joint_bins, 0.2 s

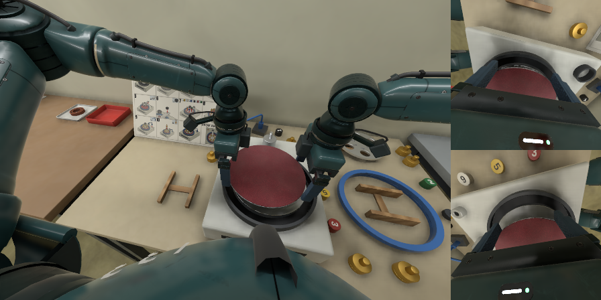R joints 110 39 -108 116 102 -77 -16, 390 -123 930, 0 3 -100, -100 -1 0, 110. L joints 112 27 -109 111 106 -74 -11, 391 63 931, 0 -3 -100, 100 0 0, 110. Torso joints 336. Base. Head 12 45. Camera 109 17 1266, 69 15 -71, 21 -98 0

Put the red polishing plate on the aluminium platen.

124 134 124 130 122 131 124 255 125 120 123 124 125 135 131 255 128 128 128 128 128 128
